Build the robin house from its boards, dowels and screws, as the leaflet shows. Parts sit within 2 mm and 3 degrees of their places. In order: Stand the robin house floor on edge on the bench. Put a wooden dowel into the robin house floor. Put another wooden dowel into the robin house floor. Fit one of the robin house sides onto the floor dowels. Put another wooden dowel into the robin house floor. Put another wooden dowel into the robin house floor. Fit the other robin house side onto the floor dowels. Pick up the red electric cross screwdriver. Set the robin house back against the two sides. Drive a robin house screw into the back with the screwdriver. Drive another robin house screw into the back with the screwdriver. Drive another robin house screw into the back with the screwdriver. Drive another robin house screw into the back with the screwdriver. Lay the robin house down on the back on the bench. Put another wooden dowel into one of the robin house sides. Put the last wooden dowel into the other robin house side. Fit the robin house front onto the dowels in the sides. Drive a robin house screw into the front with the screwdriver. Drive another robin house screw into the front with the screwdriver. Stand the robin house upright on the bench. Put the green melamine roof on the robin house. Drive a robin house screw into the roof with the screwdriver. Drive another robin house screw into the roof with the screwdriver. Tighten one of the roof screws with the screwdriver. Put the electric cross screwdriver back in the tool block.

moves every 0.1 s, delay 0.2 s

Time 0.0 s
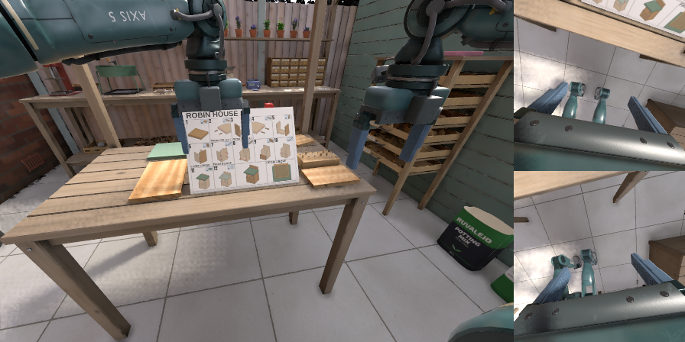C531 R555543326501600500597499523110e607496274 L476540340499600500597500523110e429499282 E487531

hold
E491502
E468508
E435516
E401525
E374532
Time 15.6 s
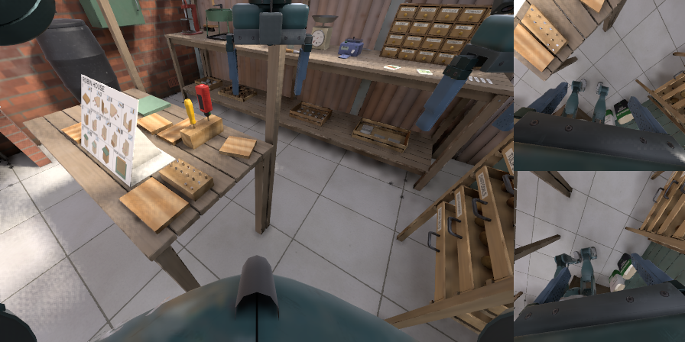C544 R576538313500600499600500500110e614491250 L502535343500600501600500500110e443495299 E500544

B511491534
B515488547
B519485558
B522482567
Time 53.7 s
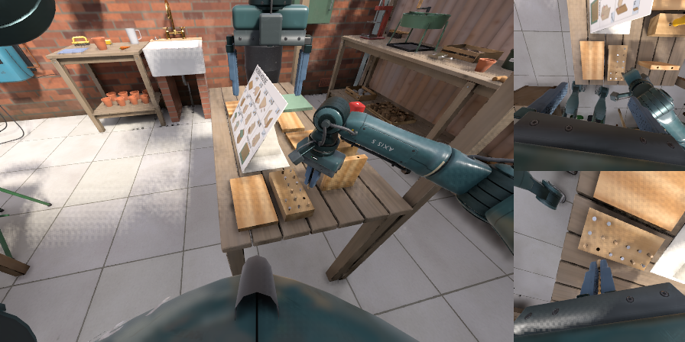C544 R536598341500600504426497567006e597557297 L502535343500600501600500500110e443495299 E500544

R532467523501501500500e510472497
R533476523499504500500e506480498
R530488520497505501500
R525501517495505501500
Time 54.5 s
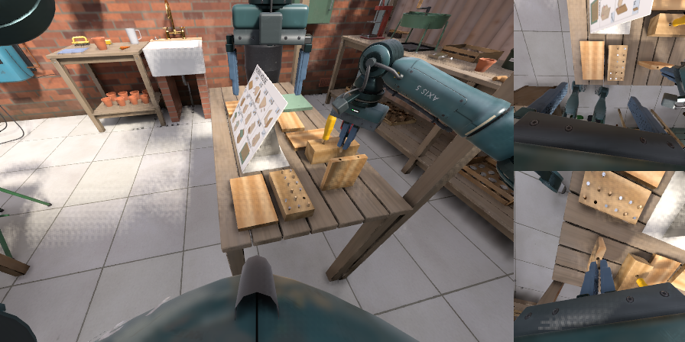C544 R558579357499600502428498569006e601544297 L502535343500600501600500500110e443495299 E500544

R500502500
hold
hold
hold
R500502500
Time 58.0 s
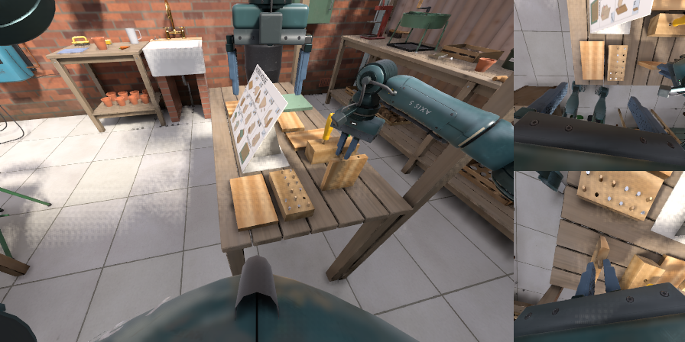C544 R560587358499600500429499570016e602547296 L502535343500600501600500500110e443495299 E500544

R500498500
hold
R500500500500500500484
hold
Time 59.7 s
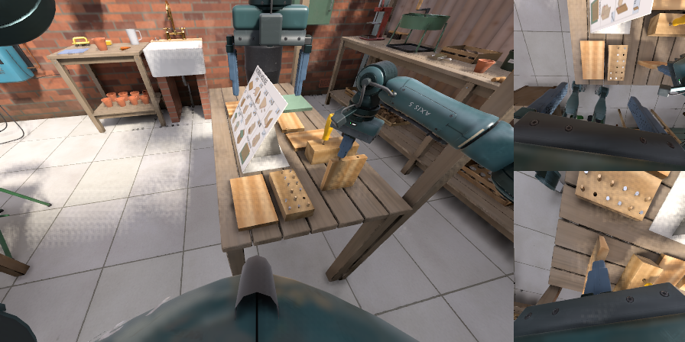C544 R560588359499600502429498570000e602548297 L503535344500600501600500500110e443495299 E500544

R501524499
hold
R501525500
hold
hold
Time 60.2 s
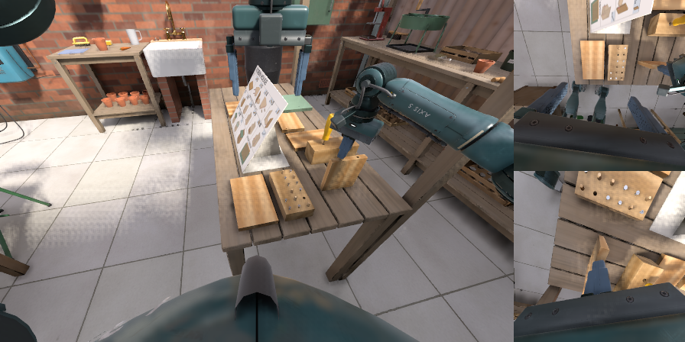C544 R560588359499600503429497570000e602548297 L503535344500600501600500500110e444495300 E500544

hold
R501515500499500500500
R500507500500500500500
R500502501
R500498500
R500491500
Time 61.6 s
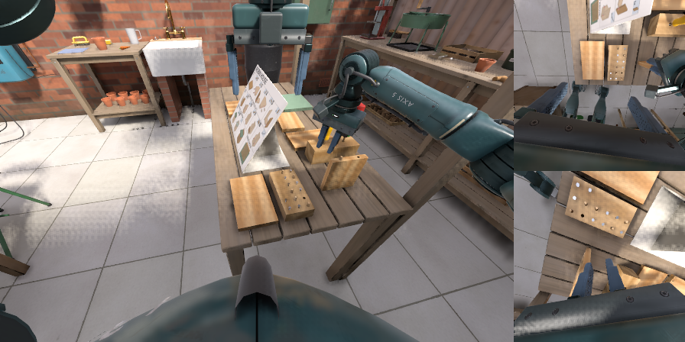C544 R544584360494600504425493566024e594547302 L503535343500600501600500500110e443495299 E500544

R476540502498504496500
R482539502499504496500
R489533502500503497500
R494523501
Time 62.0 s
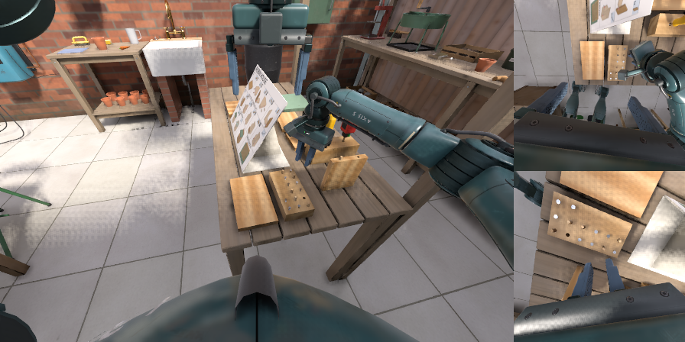C544 R531599361497600500427498569024e584553306 L502535343500600501600500500110e443495299 E500544

R497514500500501499500
R499506500
R500502500
hold
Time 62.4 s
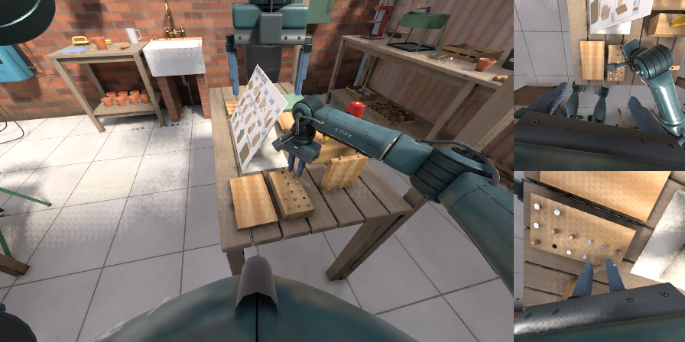C544 R528609361500600500429500571024e579557306 L502535343500600501600500500110e443495299 E500544

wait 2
R500502500500499500497
R500505500500499500496
R500508500
R500509500
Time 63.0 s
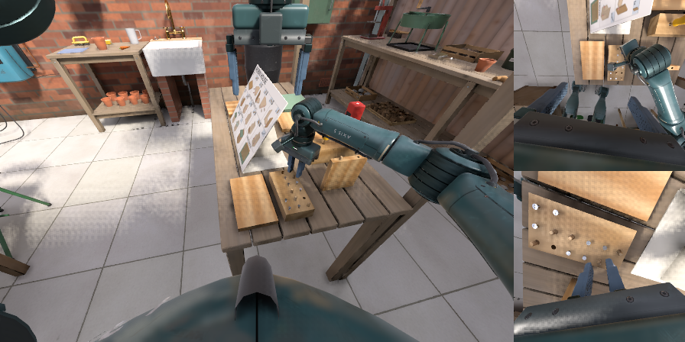C544 R528610361500600500429500571023e579557306 L502535343500600501600500500110e443495299 E500544

R500508500
R500506500
R500503500
hold
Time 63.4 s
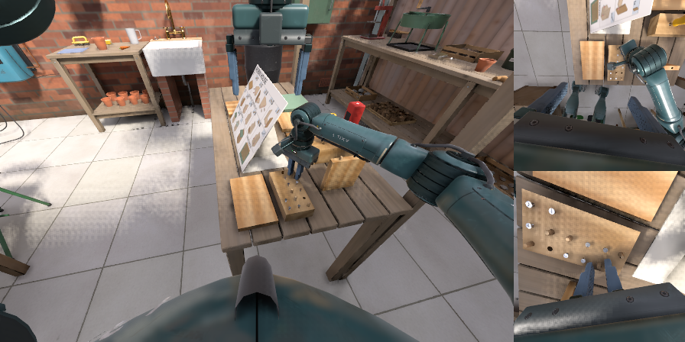C544 R528613361500600500429500570020e579558306 L502535343500600501600500500110e443495299 E500544

R500500500500500500480
hold
hold
hold
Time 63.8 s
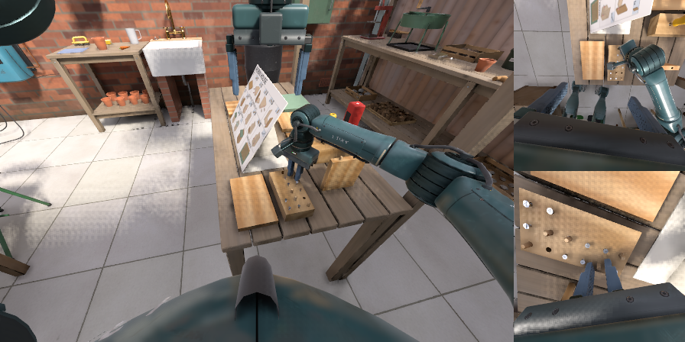C544 R528614361500600500429500570019e579559306 L502535343500600501600500500110e443495299 E500544

hold
hold
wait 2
R500496500
R500491500
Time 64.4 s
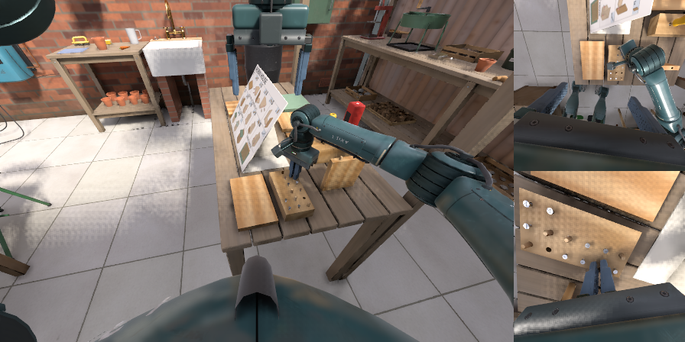C544 R528614361500600500429500570006e579559306 L502535343500600501600500500110e443495299 E500544

R500484500
R502478500500499500500
R511467500502495499500
R521457500503491498500
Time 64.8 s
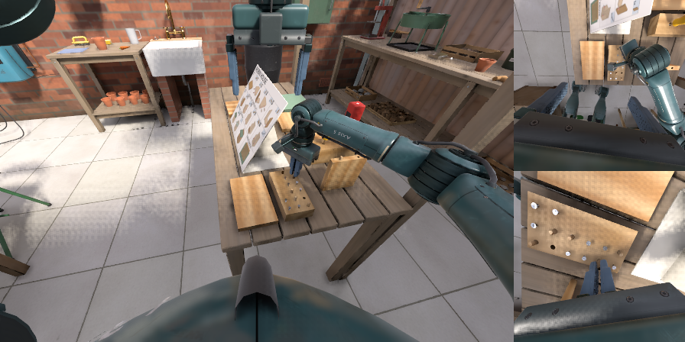C544 R528609361500600500429500570006e579557306 L502535343500600501600500500110e443495299 E500544

R530454500503490498500
R534458500502491498500
R539465500501495498500
R542470500
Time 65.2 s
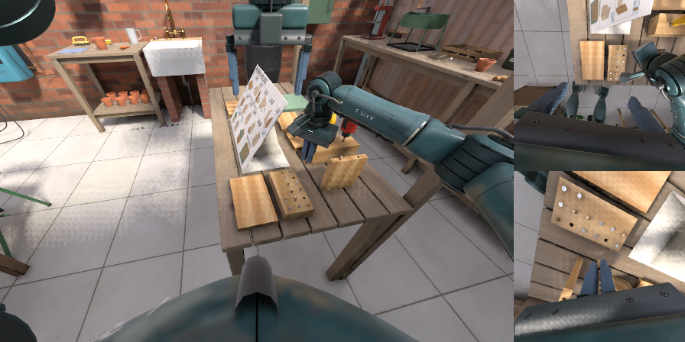C544 R537592361503600504421499561006e586550305 L502535343500600501600500500110e443495299 E500544

R546474500500502500500
R547478500499505501500
R547486499498507503500
R544496499498508503500
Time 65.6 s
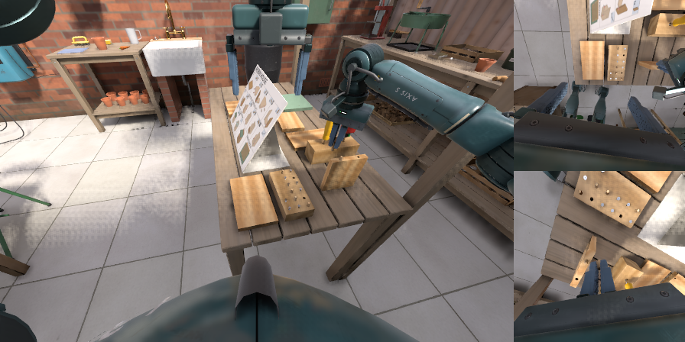C544 R555580361504600505421500561006e596543301 L502535343500600501600500500110e443495299 E500544

R536506499498507502500
R524512499498505501500
R513512500498503500500
R506509500499502500500
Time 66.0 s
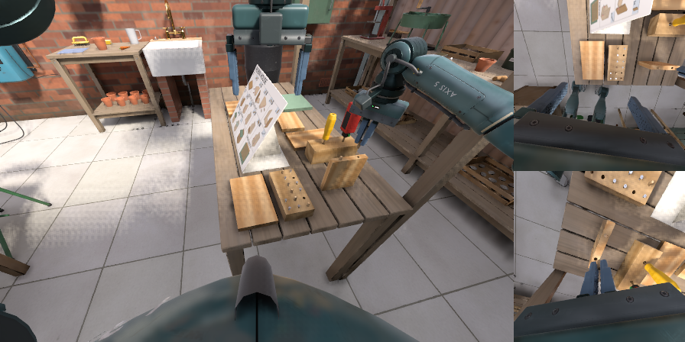C544 R572579361500600502427499568006e604542295 L502535343500600501600500500110e443495299 E500544

R502505500
hold
hold
hold
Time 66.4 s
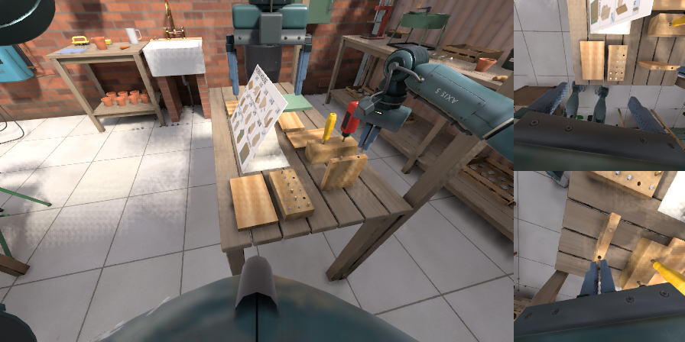C544 R575582361500600500429500570006e605544294 L502535343500600501600500500110e443495299 E500544

hold
R500502500
R500504500
R500506500
R500507500
R500507500
R500505500
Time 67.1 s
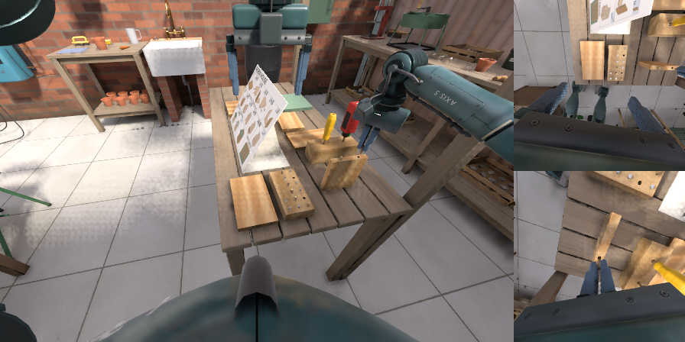C544 R575583361500600500429499570006e605544294 L502535343500600501600500500110e443495299 E500544

hold
hold
hold
R499502500
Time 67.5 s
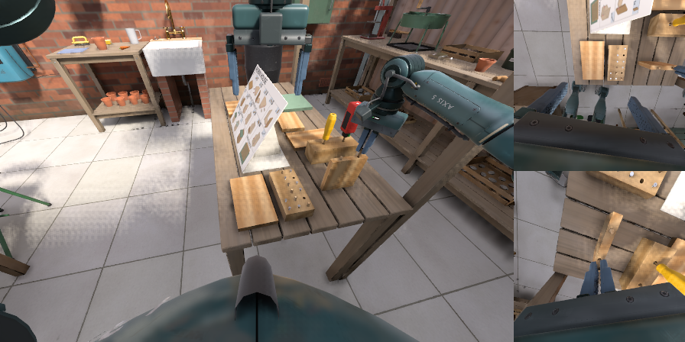C544 R575586361500600500429500570006e605545293 L502535343500600501600500500110e443495299 E500544

R499505500
R500508500
R500509500
R500510500
R500511500
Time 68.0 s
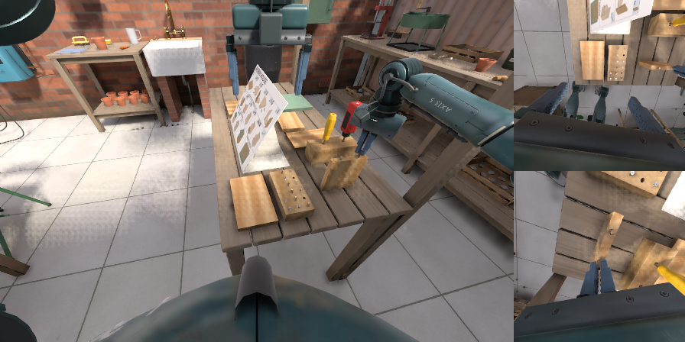C544 R574587361500600501429499570006e605546293 L502535343500600501600500500110e443495299 E500544

hold
R500509500
R500509500
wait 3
R500506500
R500503500500500500510
R500502500
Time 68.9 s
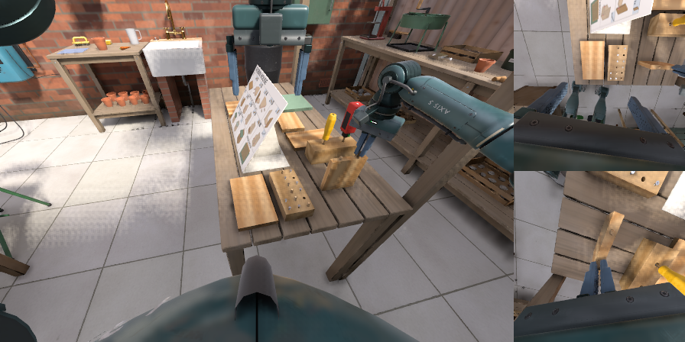C544 R574588361500600501429499570006e606546294 L502535343500600501600500500110e443495299 E500544

hold
hold
R500498500
R500494501
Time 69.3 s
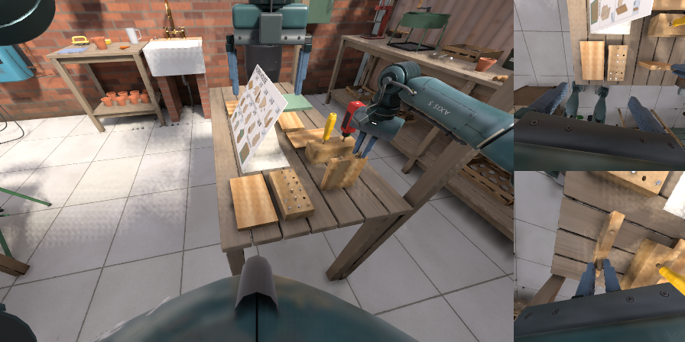C544 R574589361500600501429499570016e606547293 L502535343500600501600500500110e443495299 E500544

R500490500
R499491500
R500495500
hold
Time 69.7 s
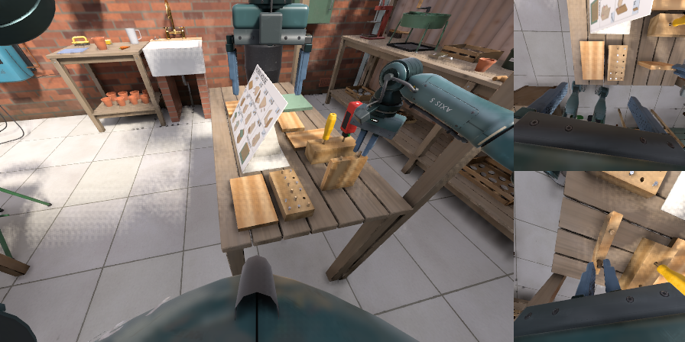C544 R574587361500600501429499570016e606546293 L502535343500600501600500500110e443495299 E500544

R500499500
R500500500500500501484
hold
R500500500500500500500
